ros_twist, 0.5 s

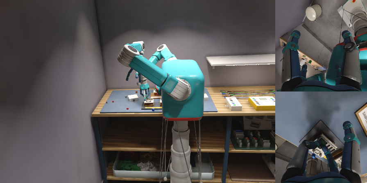R 281 -417 96, -7 1 -100, -100 -1 7, 4, tips 0 -8 121, 75 0 122, 0 9 123, -76 0 121. L 272 60 425, 1 50 -87, -1 -87 -50, 126, tips 0 73 123, 73 0 123, 0 -73 123, -73 0 123. Base. Camera 98 1368 864, 13 -92 -37, -99 -11 -7

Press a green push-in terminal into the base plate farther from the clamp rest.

right_twist: {linear: {x: 0.000, y: 0.000, z: -0.023}, angular: {x: 0.00, y: 0.00, z: 0.00}}
right_gripper: {position: 0.000}
right_thumb: {thumb_x: 0.000, thumb_y: -0.001, thumb_z: 0.002}
right_index: {index_x: 0.000, index_y: 0.000, index_z: 0.000}
right_middle: {middle_x: 0.000, middle_y: 0.000, middle_z: 0.000}
right_ring: {ring_x: 0.000, ring_y: 0.000, ring_z: 0.000}
left_twist: {linear: {x: 0.000, y: 0.000, z: 0.000}, angular: {x: 0.00, y: 0.00, z: 0.00}}
left_gripper: {position: 0.126}
left_thumb: {thumb_x: 0.000, thumb_y: 0.000, thumb_z: 0.000}
left_index: {index_x: 0.000, index_y: 0.000, index_z: 0.000}
left_middle: {middle_x: 0.000, middle_y: 0.000, middle_z: 0.000}
left_ring: {ring_x: 0.000, ring_y: 0.000, ring_z: 0.000}
cmd_vel: {linear: {x: 0.000, y: 0.000}, angular: {z: 0.000}}
